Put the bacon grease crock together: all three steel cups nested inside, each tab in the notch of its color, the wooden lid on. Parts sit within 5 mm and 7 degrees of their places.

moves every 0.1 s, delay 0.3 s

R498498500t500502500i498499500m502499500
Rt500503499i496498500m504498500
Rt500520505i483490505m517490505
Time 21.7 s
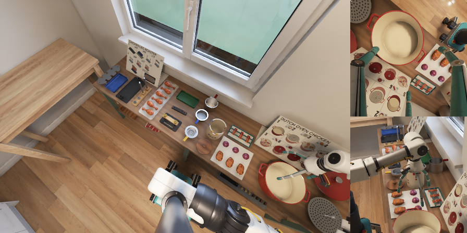C564 R661715274500600500412500548175t500404700i583548700m417548700e632656191

R499499500t500520505i483490505m517490505
Rt500520504i483490504m517490504
Rt500520503i483490503m517490503
Rt500520502i483490502m517490502
Rt500520501i483490501m517490501
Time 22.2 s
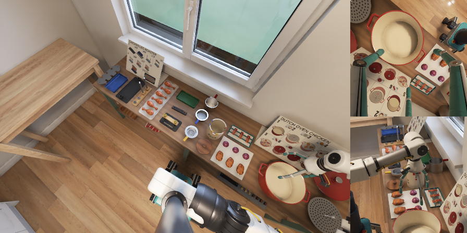C564 R661715275500600500412500548145t500422704i569540704m431540704e632657191

Rt500520500i485491500m515491500
Rt500520499i488493499m512493499
Rt500516498i491495498m509495498
Rt500511498i493496498m507496498
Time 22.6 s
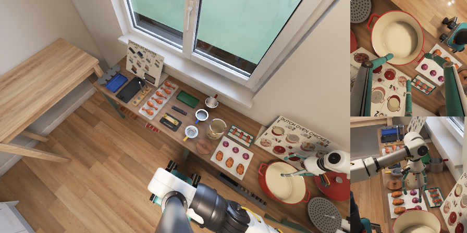C564 R661716275500600500412500548095t500447706i547527706m453527706e632657191

Rt500508497i494497498m506497498
Rt500507497i494497498m506497498
Rt500506497i494497498m506497498
Rt500505497i495497497m505497497
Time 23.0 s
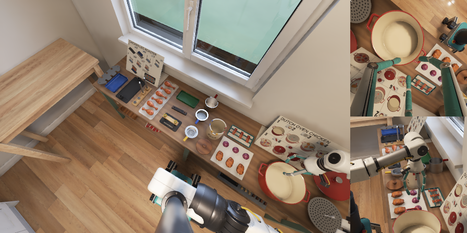C564 R661716275500600500412500548059t500469704i534519704m466519704e632657191

R498498499i495497497m505497497
R497497499t500502499
hold
R497497500
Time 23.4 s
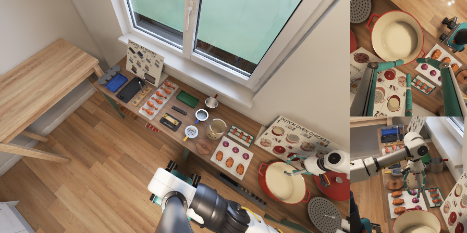C564 R661716275500600500412500548042t500478700i526515702m474515702e632657191

hold
hold
hold
R493501509500495500500
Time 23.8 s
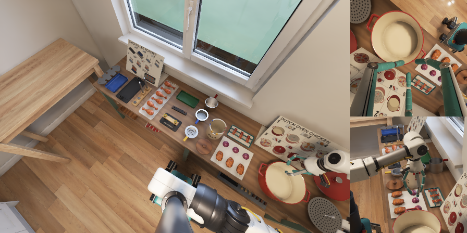C564 R660715274500600500412500548036t500480699i523513700m477513700e632656191

R487504519500489500500
R478508534500481500500
R472510545500474499500
R466512553500469499500e506533546
R464513557500466499500e506521549
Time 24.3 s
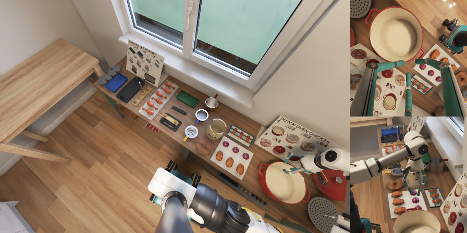C564 R658716279500600500409500541036t500480699i523513700m477513700e633660194

R463513558500464500500e505514550
R463513558500463500500e503510550
R463513557501463500500e501508549
R463513557501462500500e498508551
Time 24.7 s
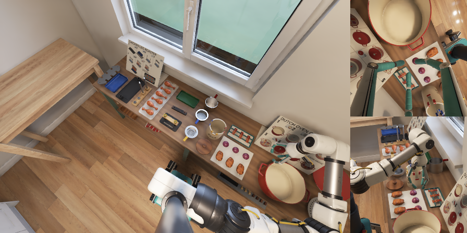C564 R647721296500600500400500504036t500480699i523513700m477513700e635671209

R462513557501462500500e497503550
R462513557501461500500
R463513557501461499500
R463513556501460500500
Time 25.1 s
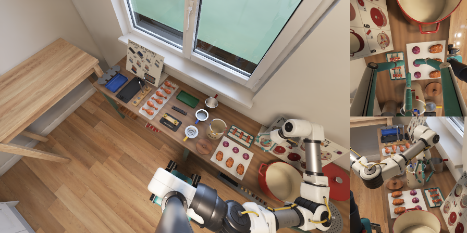C564 R635726316500600499408500460036t500480699i523513700m477513700e636675228

R463513557501460500500
R463513557501460500500
R462513557501459499500
R463513557501459499500
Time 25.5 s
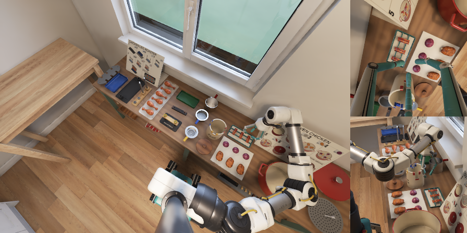C564 R622731336500600499437499422036t500480699i523513700m477513700e633676247

R463514556501460499500
R463514557501461500500
R463514556501462500500
R463513557501464500500
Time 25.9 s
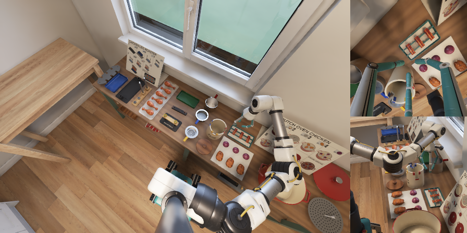C564 R610736356500600499482499402036t500480699i523513700m477513700e625677267

R464512556501466499500
R464512557501468499500
R464512557501472499500
R465513555501476500500
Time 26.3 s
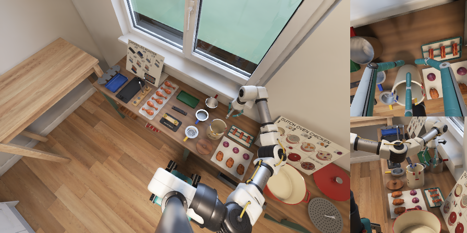C564 R597742376499600499527499404036t500480699i523513700m477513700e612676286

R470511546502482500500
R478511533502487499500
R487507518502493499500
R494503507501497499500
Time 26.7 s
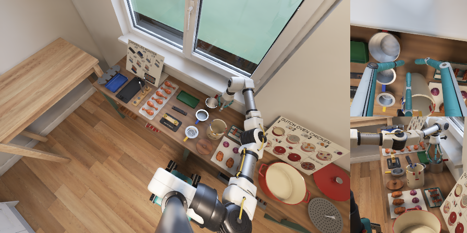C564 R586747395499600499557499418036t500480699i523513700m477513700e592671304

hold
hold
hold
R498508497
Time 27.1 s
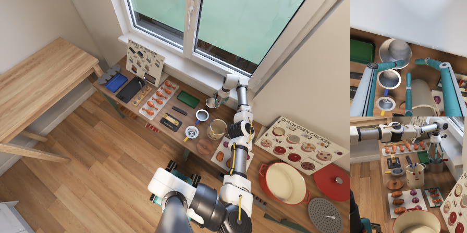C564 R582749402500600500564500423036t500480699i523513700m477513700e577666313

R498517496
R498523496
R499522498
R499519498
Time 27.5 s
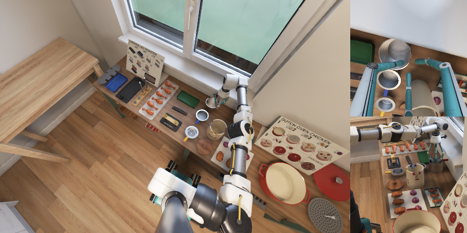C564 R582751402500600500564500423036t500480699i523513700m477513700e576666313

R498516498e476494507
R498509497e483495506
hold
hold
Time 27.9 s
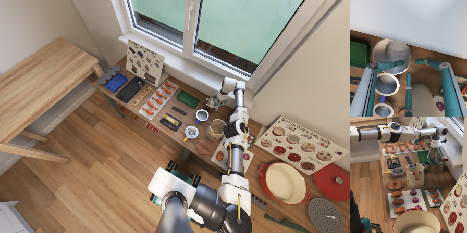C564 R582759402500600500564500423036t500480699i523513700m477513700e571668314

hold
hold
hold
hold
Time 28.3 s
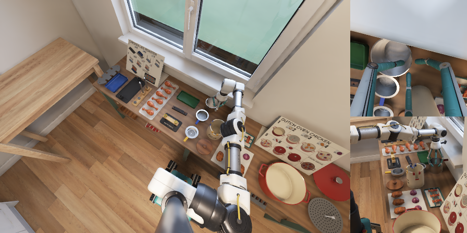C564 R582761402500600500564500423036t500480699i523513700m477513700e567667316

Rt500514497i489493499m511493499
hold
Rt500513497i489493498m511493498
Rt500512498i488494498m512494498
Rt500512498i488494498m512494498
Rt500512497i489493497m512493497
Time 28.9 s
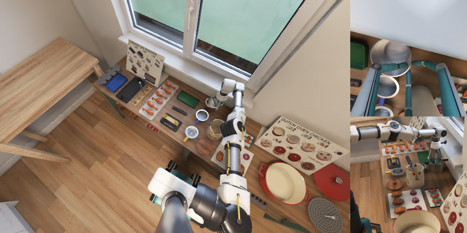C564 R582761402500600500564500423012t500493697i513507699m487507699e567667316

Ri489489495m511491496
Ri488486494
Ri489483493m510491496
R498499497i490481493m507491497
Ri491481492m504492497
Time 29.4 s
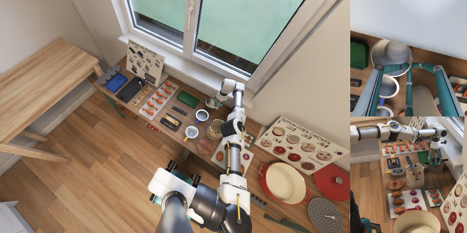C564 R582761402500600500564500423002t500497698i506507699m492507699e567667316

hold
hold
R495499496500507500500e518512493
R492499493500515500500e529520487
R490499491501526500500e533524485
